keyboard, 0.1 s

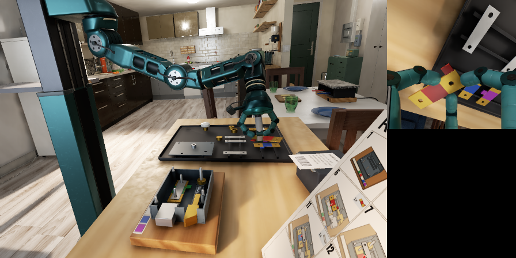R 196 281 674, 9 100 3, 20 -4 98, 33, tips 0 -26 136, 20 12 136, -21 12 136. Base. Camera 1154, -2 33 95, 100 7 0

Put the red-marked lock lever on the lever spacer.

> a4 r5 s10 i1 e7 l2 x14
